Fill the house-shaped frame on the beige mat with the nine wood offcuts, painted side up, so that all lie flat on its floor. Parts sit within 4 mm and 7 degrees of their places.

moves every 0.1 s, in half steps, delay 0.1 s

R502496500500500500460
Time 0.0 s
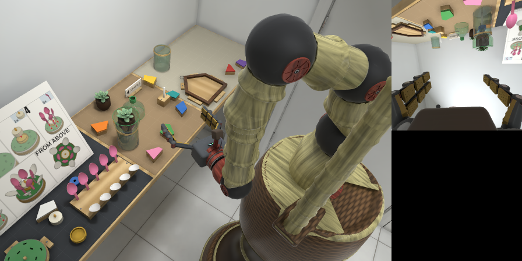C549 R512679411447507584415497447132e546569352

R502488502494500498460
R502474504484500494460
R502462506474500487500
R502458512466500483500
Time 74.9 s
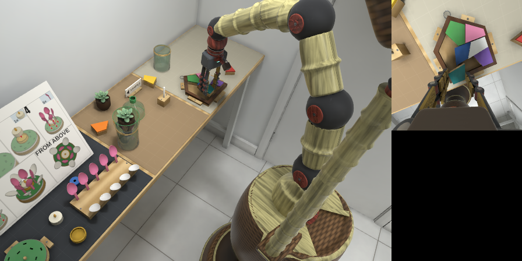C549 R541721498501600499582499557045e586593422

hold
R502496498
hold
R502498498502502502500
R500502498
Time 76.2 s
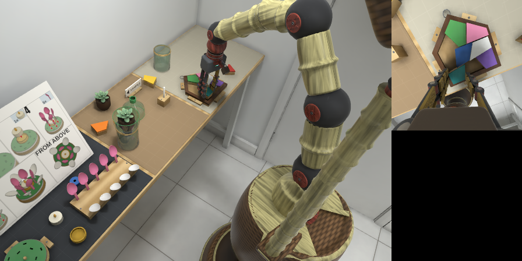C549 R540726498499600500583500556045e585594424

R500512490
hold
hold
R502498498500500500510
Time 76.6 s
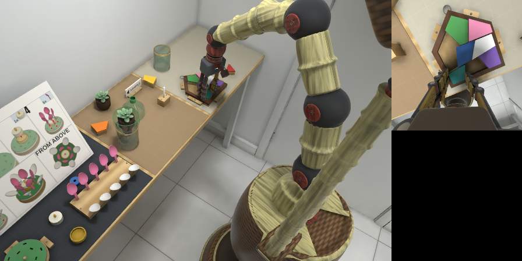C549 R540728497499600500583500556045e584594424

R502498498500500500508
hold
hold
hold
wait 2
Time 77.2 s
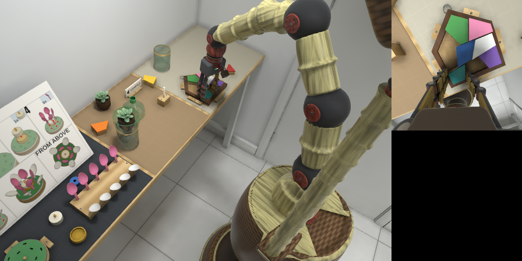C549 R540728497499600500583500556053e584594424

hold
R498468500500496500520
R490438500502488500500
R466412503504476502500
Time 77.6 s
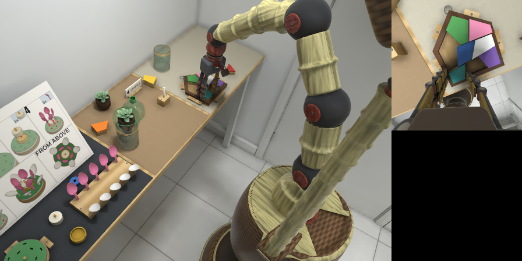C549 R538720497499600501580500560053e586593422

R442410502506464502500
R420420506510456504500
R412440504514454506500
R412456502518454508500
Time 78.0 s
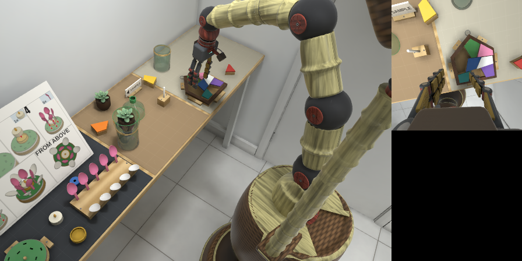C549 R522706498495600508558497581073e584590417

R414464502520454511500
R418470500522454511500
R418476500522454511500
R418484494522454509500
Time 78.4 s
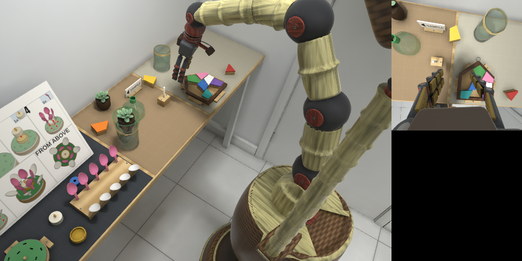C549 R507702498486597518533488593073e581590414

R418488492524452509500
R414492486522448505500
R413494480520444501500
R409496474518442496500
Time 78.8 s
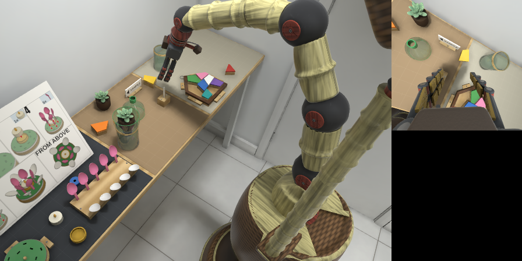C549 R489700496476594525499474597073e576591412

R409496466516440492500
R411496458514440490500
R415496450514440490500
R421498444510442488500
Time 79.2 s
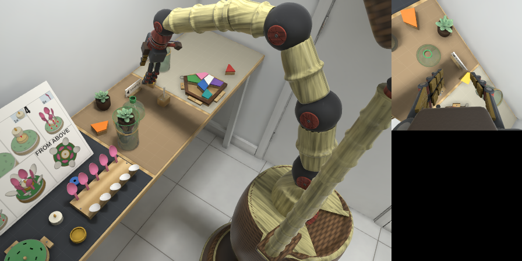C549 R470700487472593523458466584073e568594411

R428496440506444484500
R436496440501448480500
R444496440497450478500
R450498439495452478500
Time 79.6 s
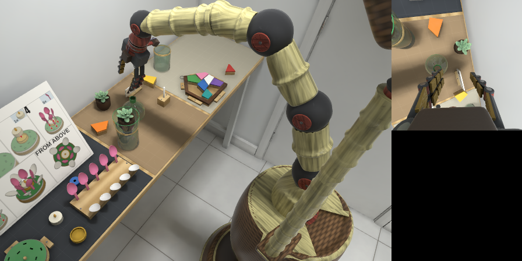C549 R456700475478596515426473562073e557600411

R452500435495454478500
R452506433493456478500
R452512429493456480500
R452522427492456482500
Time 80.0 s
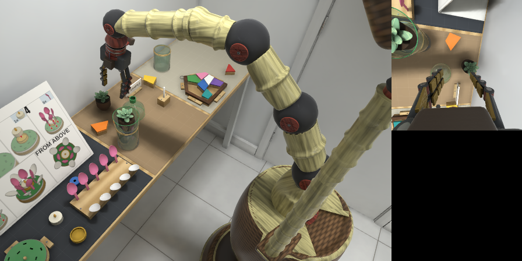C549 R445703460492600505406491532073e545608411

R454530423492456484500
R456546427494458488500
R462560433496462492500
R475564455498472496500
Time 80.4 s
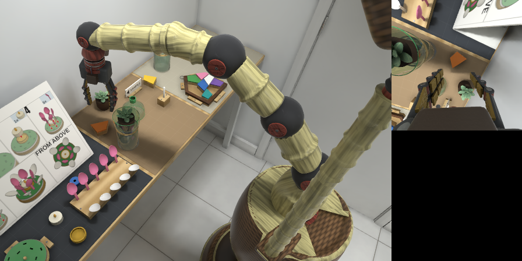C549 R436712447500600501400500507073e533618408

R489554478498482498500
R498532494
hold
R504496500
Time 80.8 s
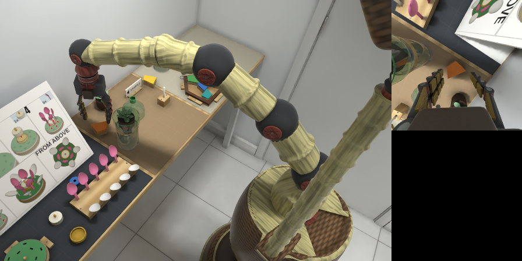C549 R435720444501600500400501499073e530622407

R504496500500500502500
hold
hold
R504510500500500500503
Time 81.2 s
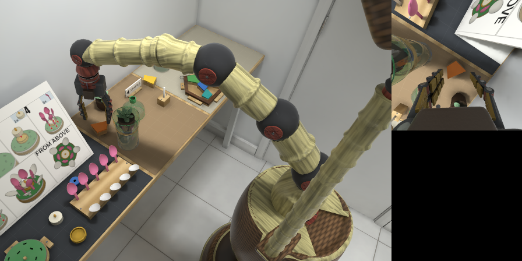C549 R435720444501600500400501499073e530622407

R504524500
R504534500
R502532500
R504526500
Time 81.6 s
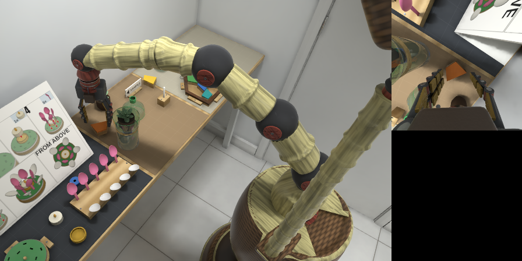C549 R435727444501600500400501499076e529624408

R504516500
hold
hold
hold
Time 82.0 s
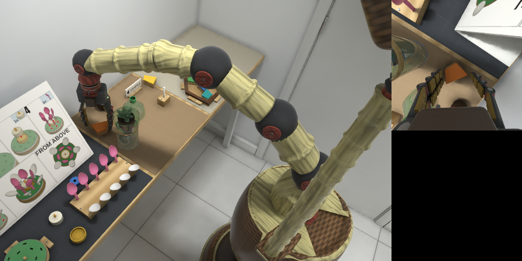C549 R435729444501600500400501499076e529624408

hold
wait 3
R504496500500502502480
hold
R504494500500500500500
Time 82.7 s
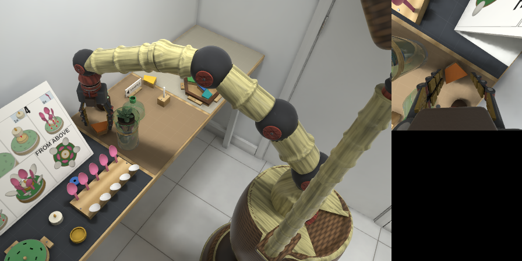C549 R435729444500600500400500499076e529624408

hold
hold
hold
hold
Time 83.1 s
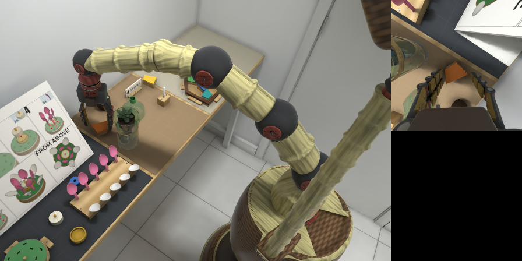C549 R435729444501600500400501499076e529624408

hold
hold
hold
hold
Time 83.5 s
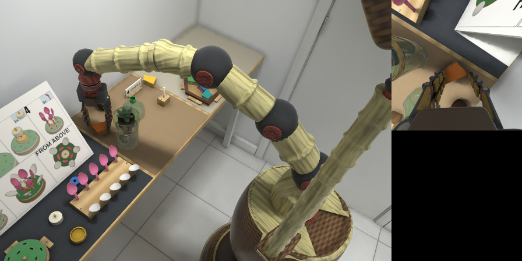C549 R435728444501600500400501499062e529624408

hold
R502498500500500500491
hold
hold
hold
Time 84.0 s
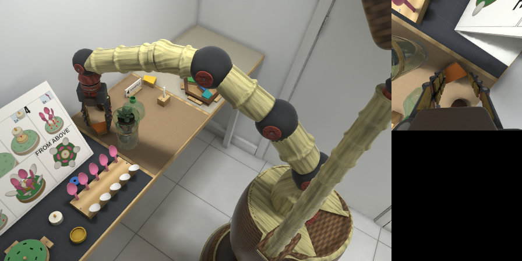C549 R435728444501600500400501499061e529624408

hold
hold
R506466502500506502500
R512434506500514502500
R524402519502524504500
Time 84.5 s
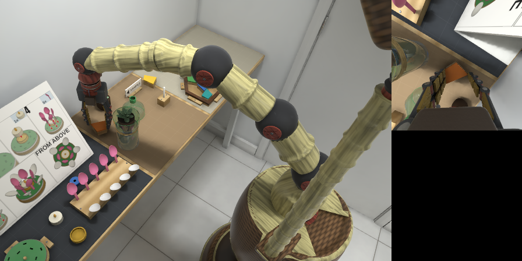C549 R435723445500600500400500503061e531621408

R539400531502532506500
R551408543502538510500
R559424552504542514500
R561440556506542516500
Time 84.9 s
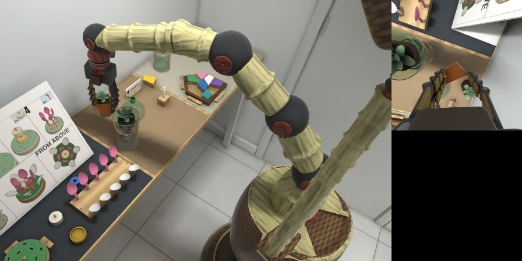C549 R446704455492600504406491532061e543609408

R563450556508542518500
R563458554505542520500
R563466554505542520500
R565474554505542522500
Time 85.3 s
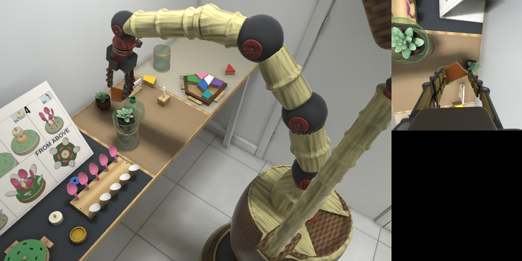C549 R456697464481598511419478554061e558598407

R569480554503544520500
R573486554501546520500
R577488556500550518500
R583494556496552514500
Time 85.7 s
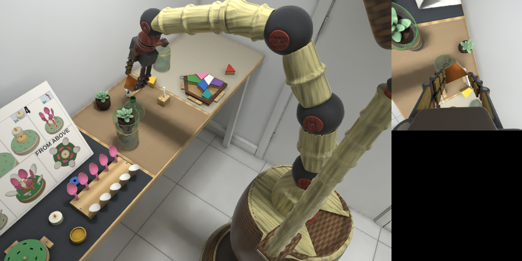C549 R472695477471594521449467579061e571591405

R587494556492554512500
R591496554490556510500
R593496550488556508500
R593496546488556508500
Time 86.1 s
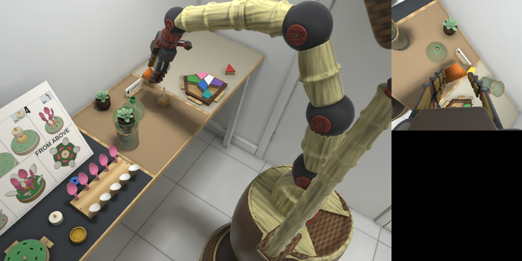C549 R488694487473593524480470593061e580588406

R593496542486556506500
R593498538484552502500
R591498536482550498500
R587498532480548493500
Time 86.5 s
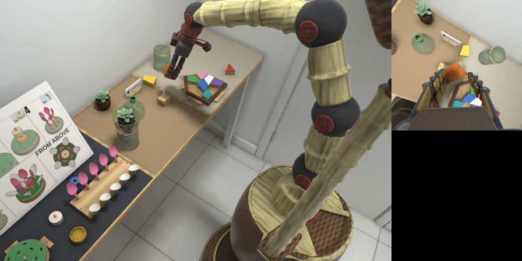C549 R508694496480596522521482596061e586587407

R585498528478544491500
R585500524478542489500
R585504524478542489500
R587510522480542489500
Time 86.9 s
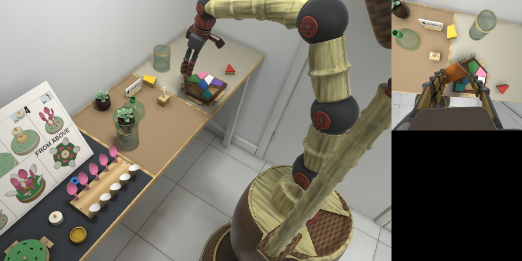C549 R523695500490599513546493589061e588587412

R589520522482542490500
R593534522484542490500
R591546520486542492500
R580564518490540494500
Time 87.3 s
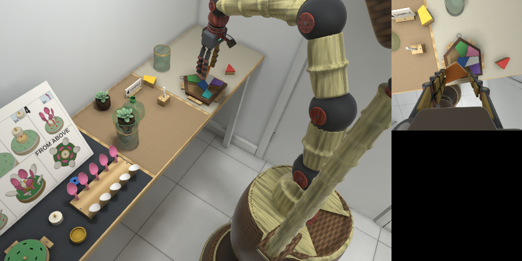C549 R541702505498600503570499572061e590590419

R566574514494534496500
R542574507496526498500
R520560503500516498500
R506532500502508498500
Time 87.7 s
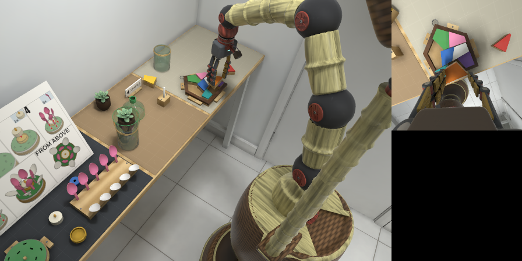C549 R550716508501600499582500557061e590594425

R502510498
hold
hold
hold
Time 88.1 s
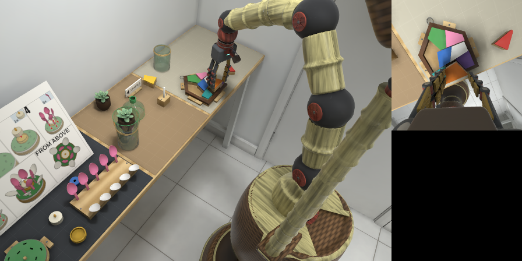C549 R550718508501600500583499556061e590594426

hold
R500498498
R498498496
hold
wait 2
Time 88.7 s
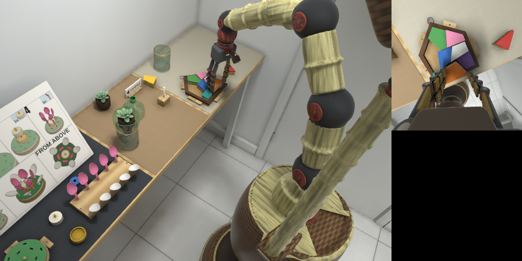C549 R550718507501600500583499556061e590594426

R500500500498498502500
R500506500
R500514500
R500520500
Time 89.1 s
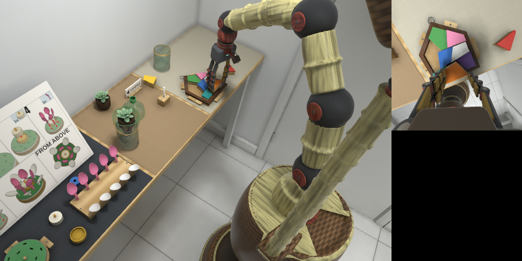C549 R550721508500600499582500557061e589595427

R498516502
R496510504
R496508504
R498512500
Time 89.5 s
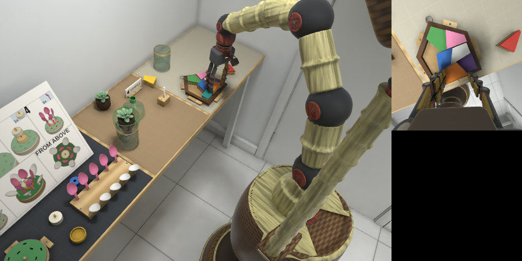C549 R549724508500600499582500557061e588596429

R500512498
R500510496
hold
hold
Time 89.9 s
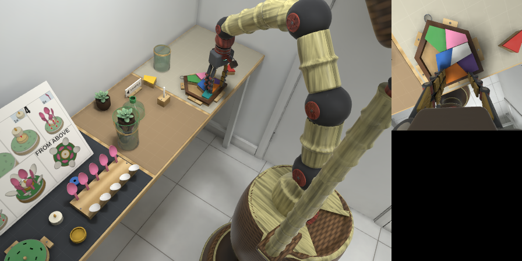C549 R549726508500600499582500557061e588597430

hold
R502498498500500500510
R502498498500500500507
hold
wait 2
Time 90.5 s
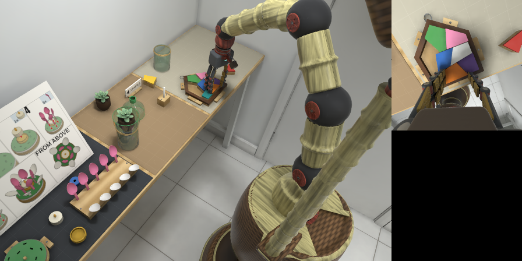C549 R549726508500600499582500557071e588597430

R500496498
hold
hold
hold
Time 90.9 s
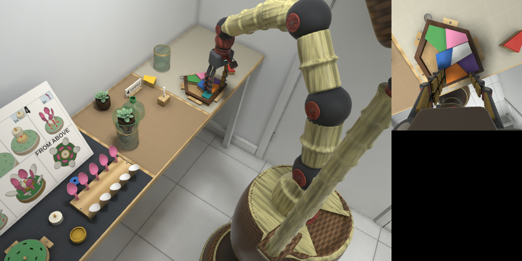C549 R549726508500600499582500557068e588597430

hold
R508474512502490502500
R515452526506478502500
R523446547514466504500
R529462557520458505500
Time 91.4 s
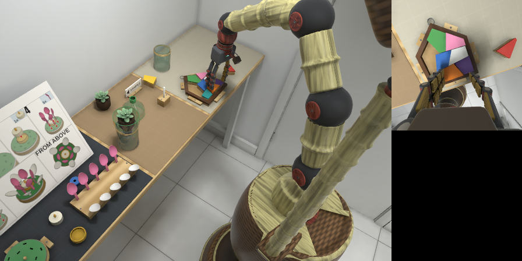C549 R552719515498600505571498570068e590595428

R530474565524450505500
R532482567524444501500
R534486571518438494500
R536488575510434488500
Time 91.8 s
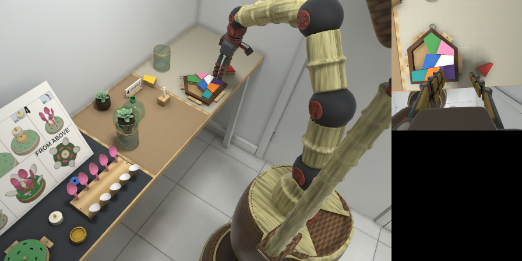C549 R558716527494599516543489590068e594595430

R536492573496436486500
R534496567486444486500
R532502563480450485500
R530506559482456490500
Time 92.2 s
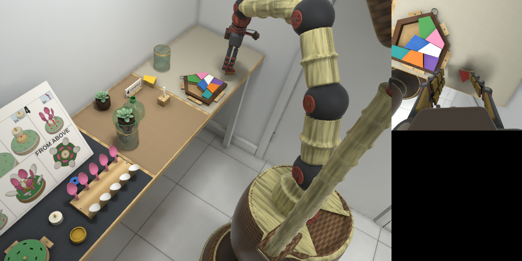C549 R564715542498600506503494600068e594604444

R525516549488466494500
R519524535494478496500
R510518516500488498500
hold
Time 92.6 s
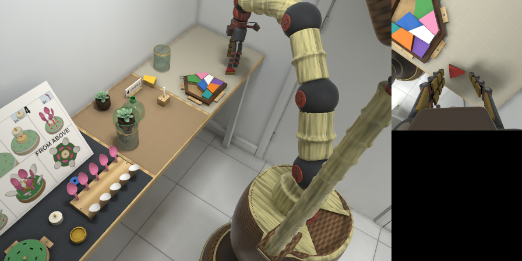C549 R569720550501600499484501599068e594613454

hold
hold
hold
R500512498
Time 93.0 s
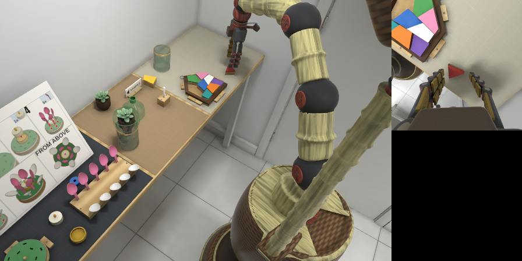C549 R568720550501600500484500599068e594613454

R500526496
R498534496
R498532496
R498524496500502500500
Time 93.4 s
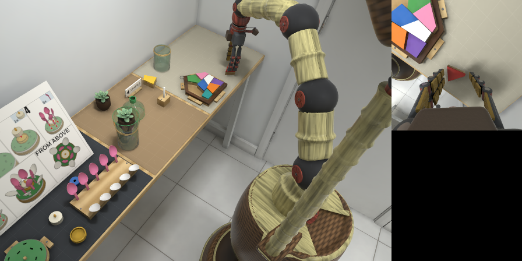C549 R568727550501600500484500599068e593615455

R500516496
R500504498500500500500
hold
hold
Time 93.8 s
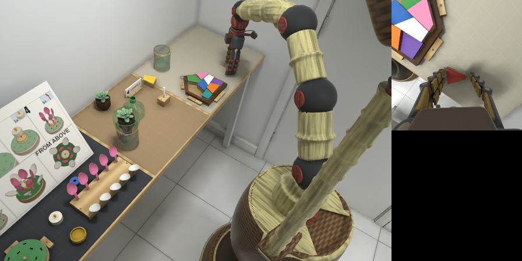C549 R568729550501600499484501599068e593616456

hold
hold
hold
R500496496
hold
hold
hold
R498496496500500500480
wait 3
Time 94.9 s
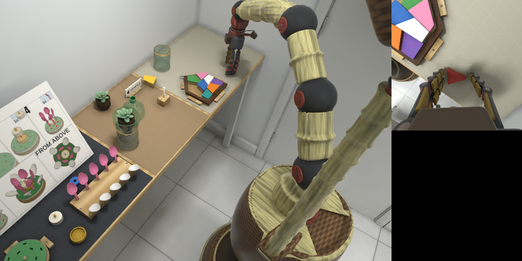C549 R568729549501600499484501599065e593616456

R502496498
hold
hold
hold
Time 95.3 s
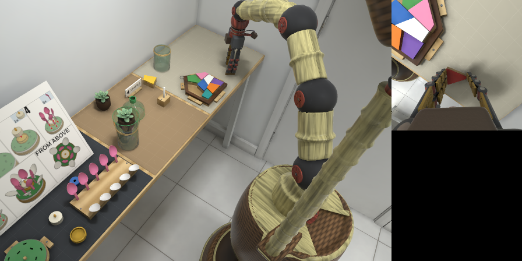C549 R568729549501600499484501599054e593616456

R500496498500500500491
hold
hold
hold
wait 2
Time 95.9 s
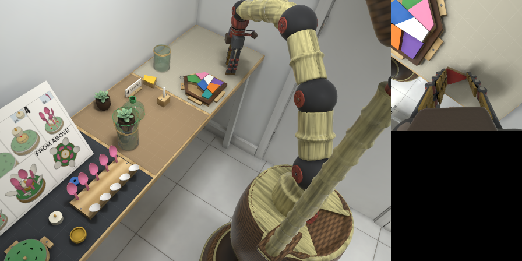C549 R568729549501600499484501599053e593616456

R494476492502512500500
R488456488504528500500
R477446477508548504500
R469456471510562506500
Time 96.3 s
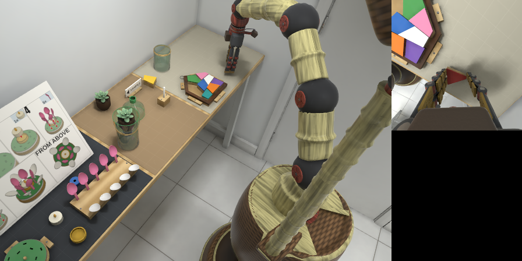C549 R566723548500600502502498600053e593611452

R467470469514566510500
R467478471516566512500
R471482473518564516500
R471484473518562518500
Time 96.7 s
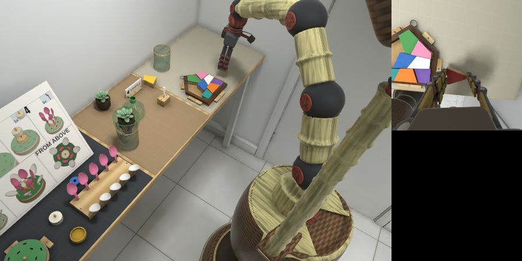C549 R559718542495599514547490587053e593603441

R471484473515562520500
R473486473513564524500
R473488475511566526500
R471490473507570528500
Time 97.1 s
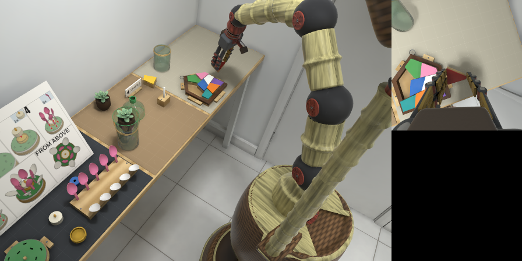C549 R554716537489595528582493557053e593597431

R467490471499574530500
R467490469493576532500
R467490469489578532500
R469492467487580532500
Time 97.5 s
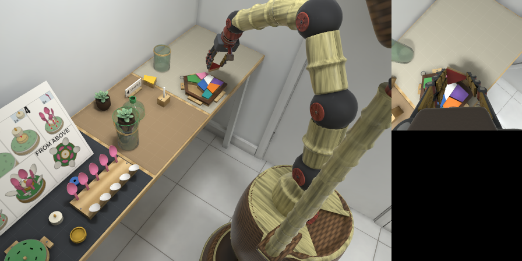C549 R546715531486594533599515499053e592595426

R467492469485580530500
R467492469481576526500
R469494469477572521500
R471496469474570515500
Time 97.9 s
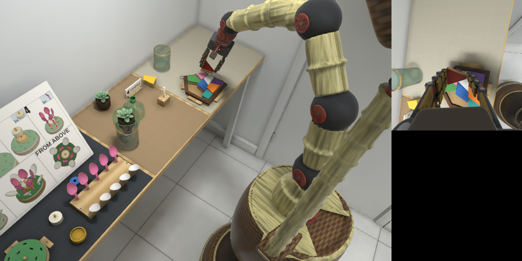C549 R540714526486595529584526453053e590594424

R473496471472568511500
R471496473472566507500
R473498471474564503500
R473498471474562499500
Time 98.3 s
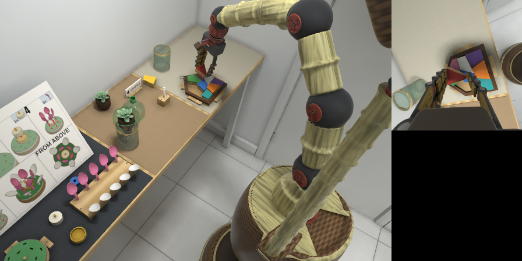C549 R534714519493599514547516413053e586596427

R471500467476564497500
R467502467478566497500
R463506465482566496500
R463510465486562496500
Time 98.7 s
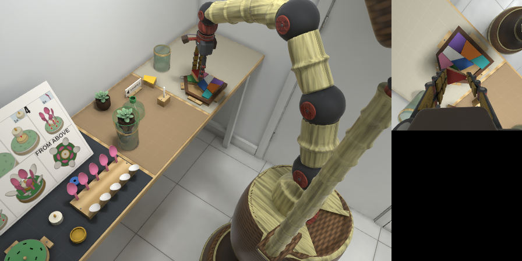C549 R527715514499600503509503400053e580600431

R471518471492550498500
R481522479498534500500
R492516488500518500500
hold
